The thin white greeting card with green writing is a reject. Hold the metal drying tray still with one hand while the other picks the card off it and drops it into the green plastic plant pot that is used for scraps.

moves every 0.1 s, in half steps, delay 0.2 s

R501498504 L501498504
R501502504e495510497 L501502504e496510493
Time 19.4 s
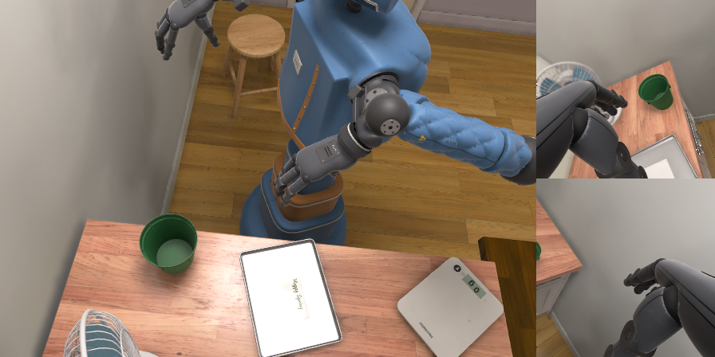C561 R466676434500600500405500467096t517487622i529606624m506607625r482607621e480639520 L532682353500600500594500533096t517513622i529394623m506393625r482393621e629656353

R501514504e488528496 L501512504e493530485
R501530504e485548494 L501528504e490550482
R501542502e483560493 L501540502e490562482
R501550504e481562494 L501550502e492566484
R501544504e486554496 L501544504e494556487
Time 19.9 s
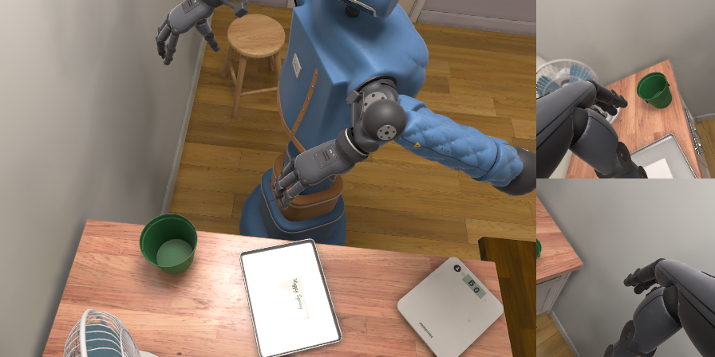C561 R466681434500600500405500467096t517487622i529606624m506607625r482607621e478644519 L531688353500600500594500533096t517513622i529394623m506393625r482393621e628662351

R501536504e490548495 L504536505e493548492
R503532503e492544494 L504532505e494546494
R503538503e492546494 L501536504e493548492
R501538504e490548495 L501538502e491548492
R501536504e490546495 L501536504e494546494
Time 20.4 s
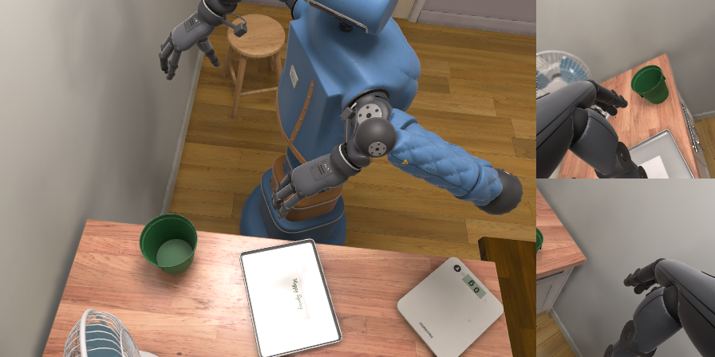C561 R466693434500600500405500468096t517487622i529606624m506607625r482607621e474659518 L531700353500600500594500533096t517513622i529394623m506393625r482393621e627678348

R501534504e492544494 L503532503e494544494
R504528505e492542494 L503528503e492544494
R506518504e496538493 L503518503e489540493
R503504503e498522494 Le492522494
hold
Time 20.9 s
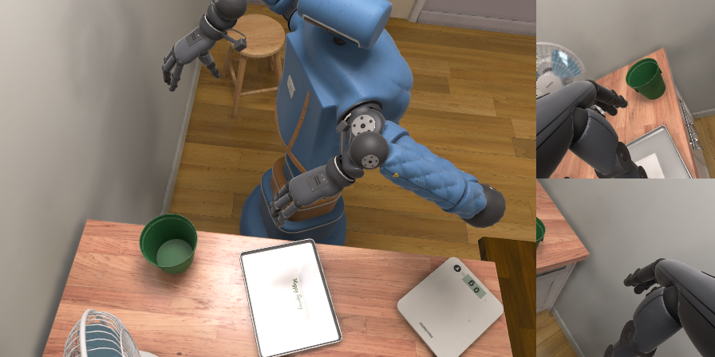C561 R466703434500600500405500467096t517487622i529606624m506607625r482607621e472672517 L531710352500600500594500533096t517513622i529394623m506393625r482393621e625691346

hold
hold
hold
Rt501501500i500501500 L501498504
Rt524515503i501507497m500505499r500501500
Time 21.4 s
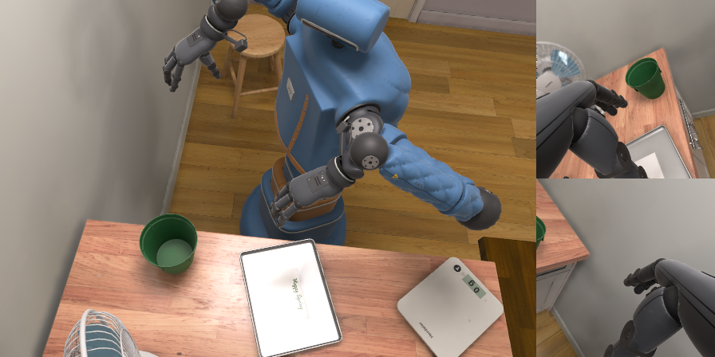C561 R466703434500600500405500467096t517487622i529606624m506607625r482607621e472674517 L532710352500600500594500533096t517513622i529394623m506393625r482393621e624694346

Rt552544495i502522488m500516496r499510496
Rt559573476i504531479m500532489r498521491
Rt533590457i503530477m500534484r497525486
Rt494579455i502516485m500529482r497526482
Rm500514489r498516487
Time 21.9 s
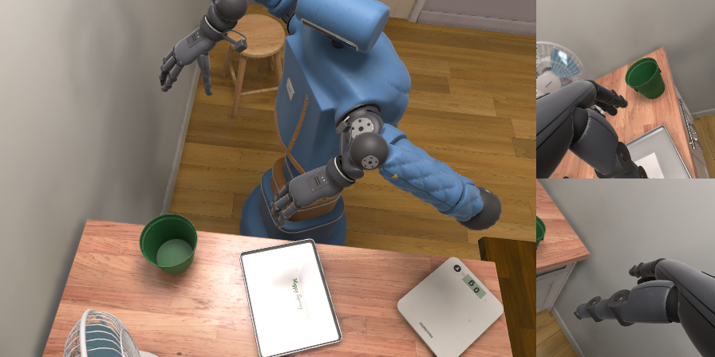C561 R466703434500600500405500467076t576538612i532629611m506630619r481621616e472674517 L532710353500600500594500533096t517513622i529394623m506393625r482393621e624694346

Rt479521489i500504496m500508492r499511489
Rt489507498r500504495
R504502501500498500500 L503500501t500499500i500501500r500501500
R513510494498494501500i500503496 L503506497499500503500t500494502i500503501m500502500
R524520483496488501500t500500499i501504495 L506510492497502505500t500498501i500502501m500503500r500503500
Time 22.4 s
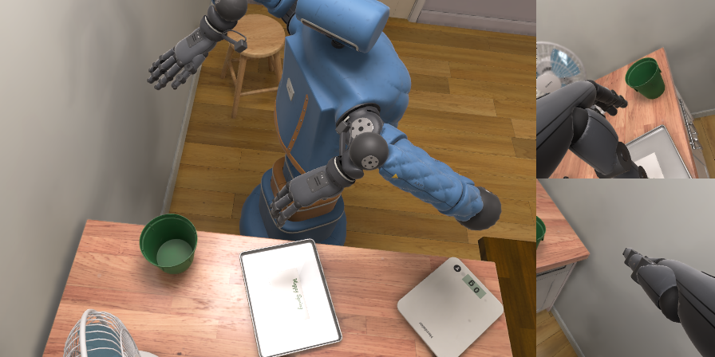C561 R466703434500600500405500467028t559602575i533640600m506653602r478644598e472674517 L532710352500600500594500533096t517513622i529394624m506393625r482393621e624694346

R535530473497482503500i500503497 L508514485496502508500
R544540466497476503500t500500499 L508520480497502509500t500499500i500502501m500503500r500504500
R551548457495470504500t499500500i500502497 L509526476497502511500
R556554454494468502500t499500500i500500499 L509530472496502512500t500495501i500503500m500504500r500503500
R558556453494468502500i500499501 L510534467494502515500i500502500m500501500r500503500
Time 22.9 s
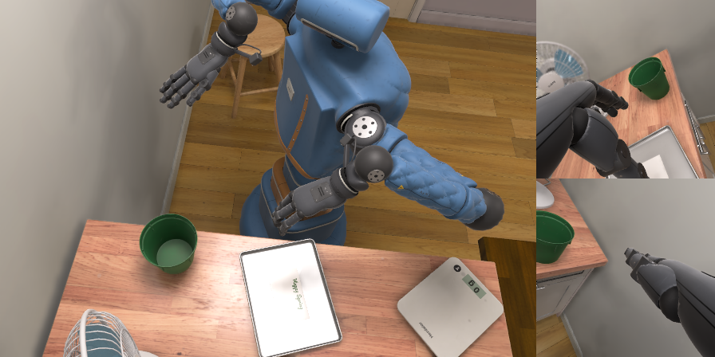C561 R474712426498600497412497452029t558603573i533643596m506653601r478644597e470677513 L533715348493600498595507531096t517510623i529397625m506397625r482397621e629698347

R559556451495468504500 L511536463495504516500t500501500i500499500r500501500
R559556451495466504500 L513538462495504516500t500498500i500504500m500505500r500505500
R557556451494466502500t500501500 L514540459495502516500r500505500
R556556452492468503500 L513540462495502516500i500504500m500505500
R557556451492468503500 L511538463495504516500t500496500i500503500m500505500r500505500
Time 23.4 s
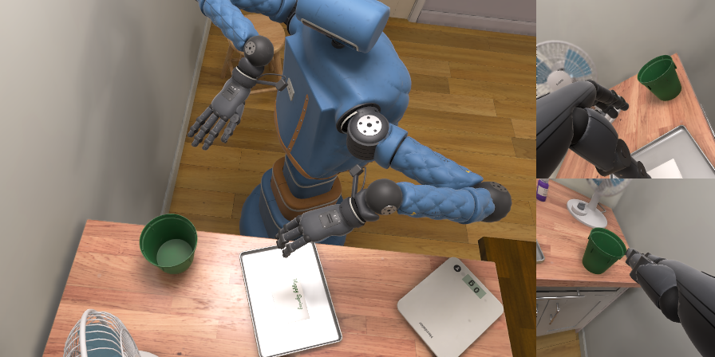C561 R490728411497600492432492427028t557603574i533643597m506653601r478644597e469685503 L535725337479598495594522528088t517506624i528402625m506401625r483402621e640706356

R557556451495468504500 L513538462495504516500t500495500i500504500m500505500r500505500
R557554451495468504500t500499500 L512540460495504516500t500492500i499508500m500505500r500505500
R558554453492466503500t501499500 L512540460492502515500t500496500i500503500m500505500r500505500
R557556451492466503500t500500501 L511542465494502515500t500496500i500503500m500505500r500505500
R557556451494468502500 L509546472496502512500t500496500i500503500m500505500r500505500
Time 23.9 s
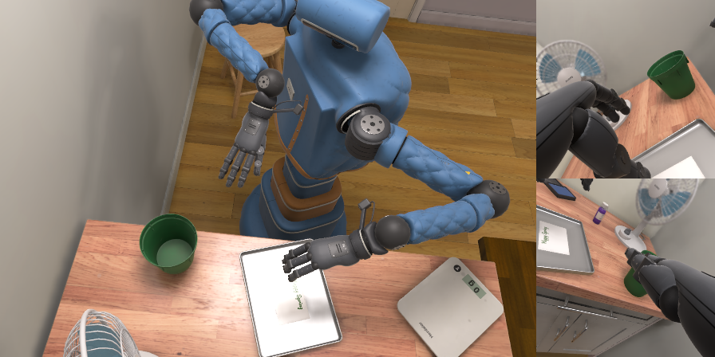C561 R506744397497599486458486410028t558604574i533643597m506653601r478644597e470695490 L537737325463593491590538523073t517498624i528409625m506408625r483409621e646715362

R557556451494468502500 L508550478497502509500m500504500
R556554452493468504500e519566456 L504554488498502507500t500496500i500503500e501516502
R556554452493468504500e521584457 L503554495i500500499m500501500e499528503
R556558454494468502500e525598462 L503554501t500491500i500504500m500503500
R549564458494472502500e531602466 L501550504t499499500i500502500m500501500
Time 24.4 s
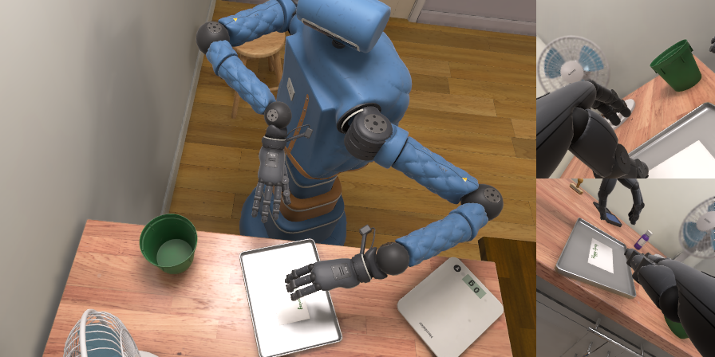C561 R522760382499598481489481402028t558603574i533643597m506653601r478644597e474709478 L538752318455588489586547520063t517493624i527413625m506414625r484415621e647723364

R535572471494480502500e530604482 L501544504
R520580485496488501500e528608497 L503538503m500499500
R507574496e525592504 L501532504
R501562502e520572508 L501524504
R499546504e518556509 L501516502
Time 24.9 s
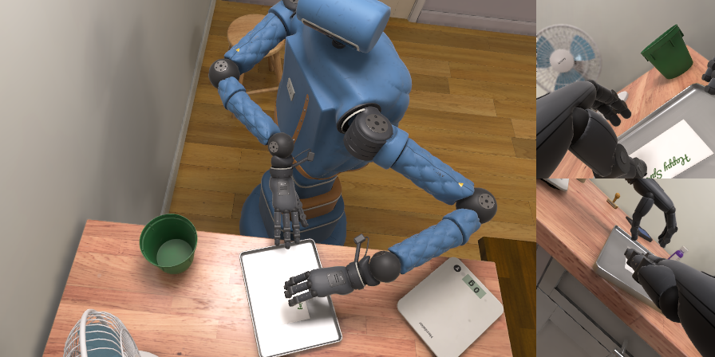C561 R532781373502597477509477403028t558603574i533643597m506653601r478644597e482737471 L539765318455588489586547520059t517491624i527415625m506415625r484415621e647729365

R501528504e512534504 L501510502
R501510504 L501504504
hold
hold
hold
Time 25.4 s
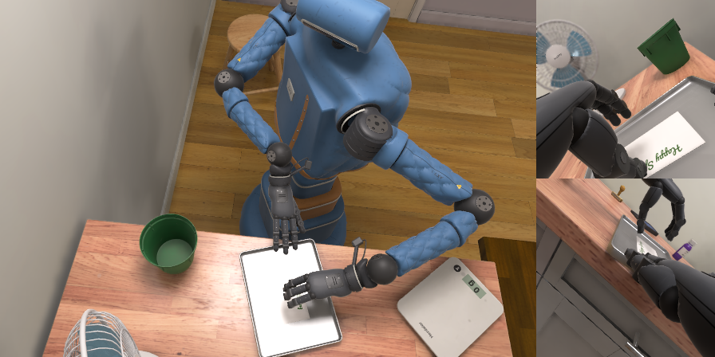C561 R531790373502597477509477403028t558603574i533643597m506653601r478644597e485749473 L539769318455589489586546520060t517492624i527415625m506415625r484415621e647731365

hold
hold
R503496503 L501494504
R504494505 L502492506
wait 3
R501504502
R501512502
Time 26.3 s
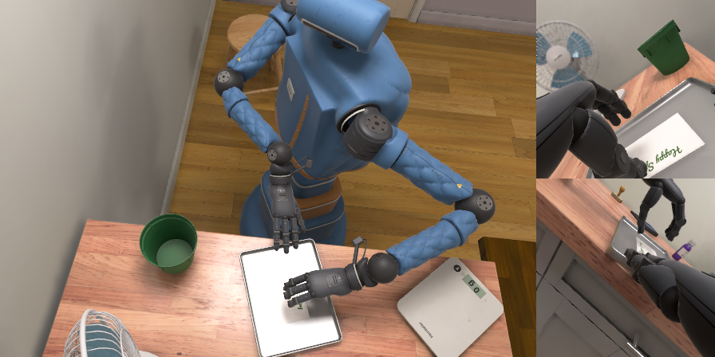C561 R532789373502597477509477403028t558603574i533643597m506653601r478644597e485749473 L539769318455589489586546520060t517492624i527415625m506415625r484415621e647731365

R501518504
R501520504
R499522504m500500499
R499524504
R499526504m500498502
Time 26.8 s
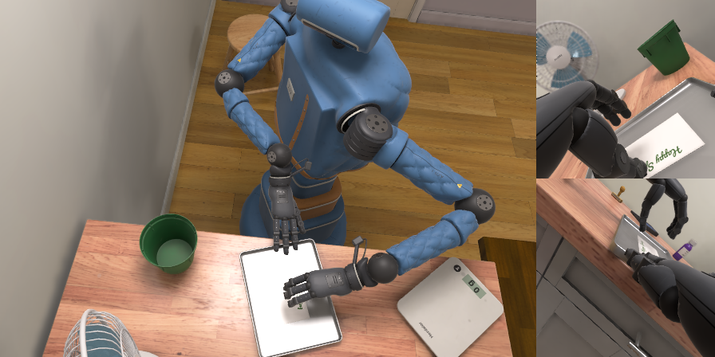C561 R532792373502597475509475404030t558603574i534644595m506654600r478647594e486751474 L539769318455589489586546520060t517492624i527415625m506415625r484415621e647731365

R499528504
R500526506r501494508
Ri499494507m500498503r501493509
R498524507r501492510
Rm500497504r501493509
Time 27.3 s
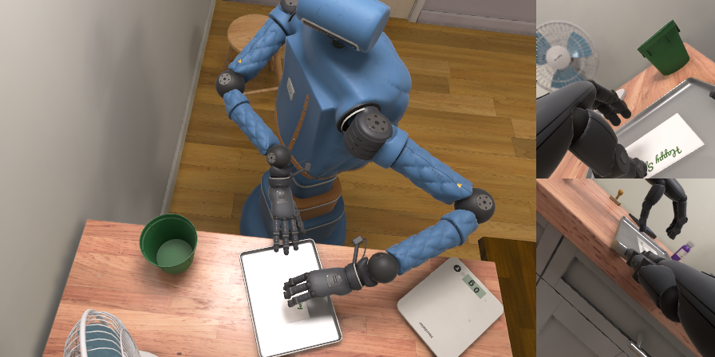C561 R532794372502596472509472404032t558603574i534647591m506656598r478649591e486753475 L539769318455589489586546520060t517492624i527415625m506415625r484415621e647731365

Rm500496506r501492510
R498526507i499493509m500495506 L501504504
R498530507i499492509m500494507r501490512 L502518506
R499532509i499493508m500494507r501489512 L503524503
R499536509i499492509m500493508r501488513 L503522501
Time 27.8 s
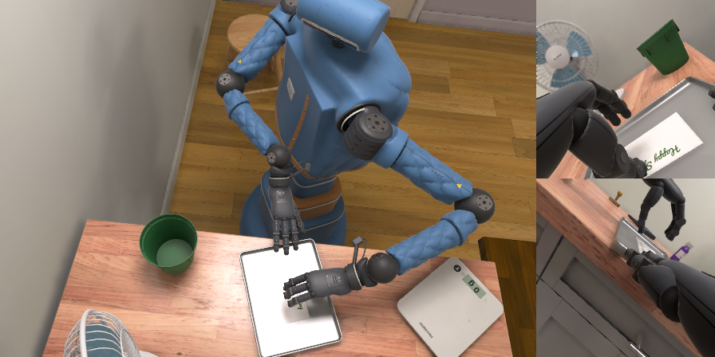C561 R532794372502596471509471405031t558603574i534645593m506656598r478648592e486753475 L539770319455589489586546520060t517492624i527415625m506415625r484415621e647731365

L501516502
R497538509m500493508 L501510502
Ri499493509r501488513 L496504499
R497540511m500493508 L489504497
R497542509i499491510r501487513 L478504497
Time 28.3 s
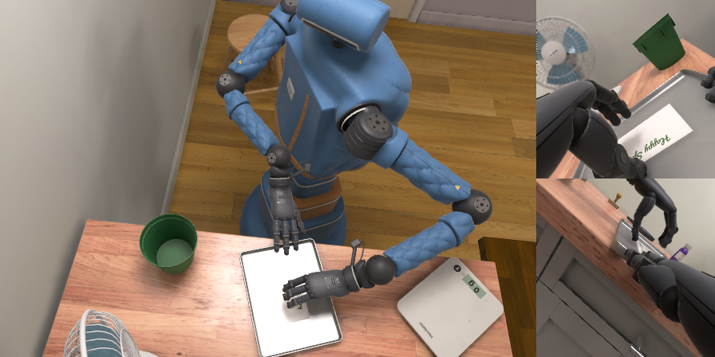C561 R532794372502595469509469405030t558603574i534644594m506654600r478647593e486754476 L539775319455588489586547520060t517491624i527415625m506415625r484415621e647734365

Ri499489512m500493508r502487514 L468502494t500501500
Rm500492508 L459502491
Ri499490511m500493508r501487513 L454502490t501501500
Ri499489511m500493508r502486514 L455502492
Rr502486515 L457502491
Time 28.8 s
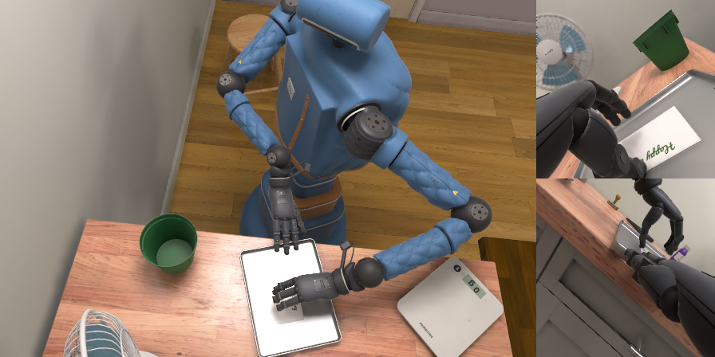C561 R532794372502595468509468406029t558603574i534644594m506653601r478646595e486755476 L531775317455589489586546520059t516491624i527415625m506415625r484415621e642730358

Ri499489511r502486514 L462502494
Ri499490511r502486514 L471502495
Ri499490511 L484502503
Rr502486514 L500502513t500502500
L506502530e512510511
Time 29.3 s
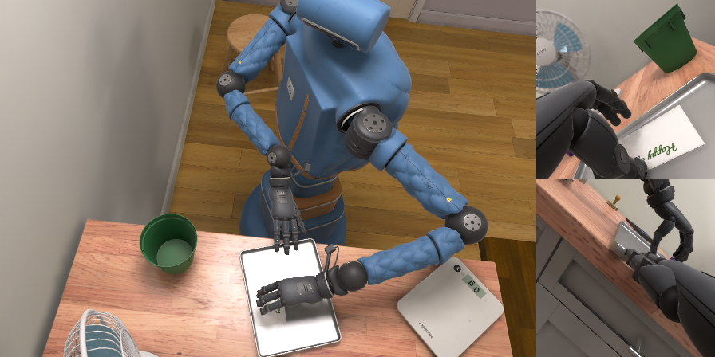C561 R532794372502595468509467406028t558603574i533643596m506653602r478645596e486755476 L521775315455589489586546520059t517491624i527415625m506415625r484415621e634724348

Ri499490510m500494506r502486514e506494487 L501502546e517534520
L493502553
L486506545t501504500
Ri499490510r502486513 L479508530
Rm500496504 L477510514t502505500
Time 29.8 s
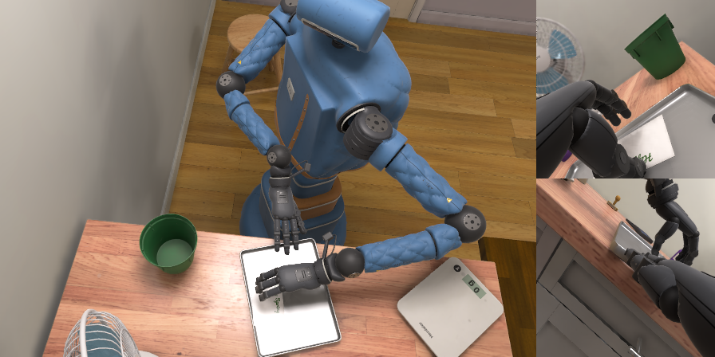C561 R532793372502594467509467406027t558603574i533642597m506651603r478645597e486755476 L521775324455588489586547520058t516490624i527415625m506415625r484415621e636729351

L477510501
Rm500497503 L482512496
L482512496t502504500
Ri499491510 L478510492
L476510491t501498501r500504500
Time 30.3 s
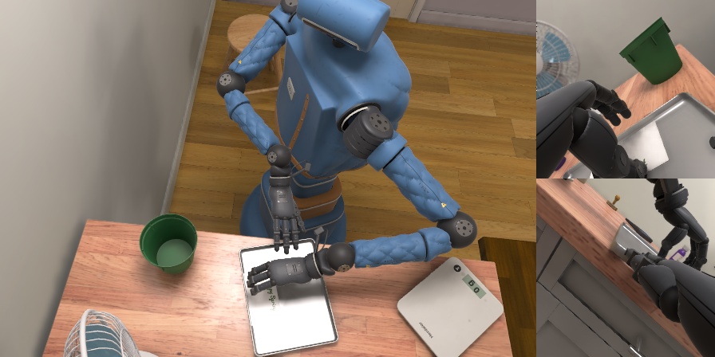C561 R532793372502594467509467406027t558603574i533642597m506651603r478644598e486755476 L515775327455589489587546520061t517493623i527415625m506415625r484415621e633734349

L478512491500498500500t500489501i500503500m500502500r501506500
Ri499491510r501488512 L480512490499498498500t500487501
L480512490499500498500t500486500i500503500
Ri499490511m500497503 L480510492500500500500t500488500i500502500m500501500
L480506492500500500500t500489500i500503500m500502500
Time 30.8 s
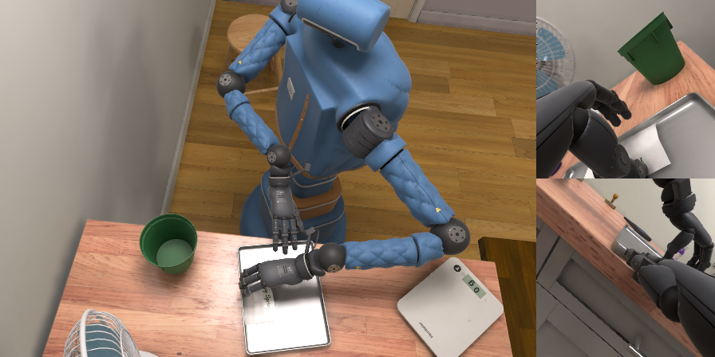C561 R532794372502595467508467406028t558603574i534645594m506651603r478644597e486756476 L510775325458590490588543521059t517493624i527418625m506417625r484420621e628735345

Ri499489511 L481504494499500498500t500492500i500504500m500503500r500502500
Rm500497504 L482504496501500497500t500497500i500502500
Ri499489511 L484504497t501497500r500502500
Ri498488512m500497504
Rm500498503
